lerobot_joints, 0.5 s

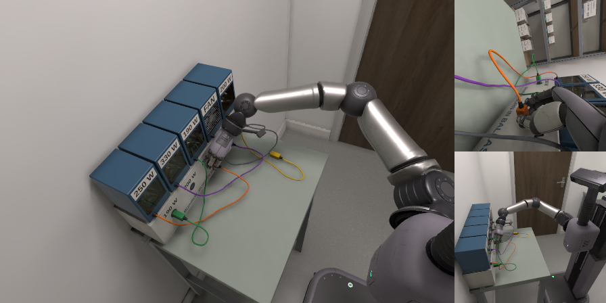R joints 115 45 65 78 -32 -49 -89, 596 -95 927, 46 16 -87, -8 99 14, 10, tips 17 30 104, 23 53 106, 6 52 105, -8 37 46. Torso joints 622. Base. Camera 248 286 1579, 39 -51 -77, -87 -47 -13
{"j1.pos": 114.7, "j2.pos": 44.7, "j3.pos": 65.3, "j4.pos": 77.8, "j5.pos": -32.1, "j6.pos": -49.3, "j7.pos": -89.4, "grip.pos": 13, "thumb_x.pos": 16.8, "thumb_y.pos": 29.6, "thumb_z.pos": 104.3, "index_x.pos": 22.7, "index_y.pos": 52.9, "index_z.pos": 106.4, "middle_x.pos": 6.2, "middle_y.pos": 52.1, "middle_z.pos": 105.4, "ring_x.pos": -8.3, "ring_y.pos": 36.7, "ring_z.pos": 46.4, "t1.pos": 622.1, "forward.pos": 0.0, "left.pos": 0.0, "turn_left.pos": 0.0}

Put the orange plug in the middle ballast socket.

{"j1.pos": 120.1, "j2.pos": 47.7, "j3.pos": 62.3, "j4.pos": 85.8, "j5.pos": -35.2, "j6.pos": -44.5, "j7.pos": -82.5, "grip.pos": 20, "thumb_x.pos": 16.7, "thumb_y.pos": 25.5, "thumb_z.pos": 104.5, "index_x.pos": 23.2, "index_y.pos": 56.9, "index_z.pos": 106.6, "middle_x.pos": 6.4, "middle_y.pos": 55.1, "middle_z.pos": 105.9, "ring_x.pos": -8.3, "ring_y.pos": 36.7, "ring_z.pos": 46.4, "t1.pos": 622.2, "forward.pos": 0.8, "left.pos": -0.2, "turn_left.pos": 0.0}
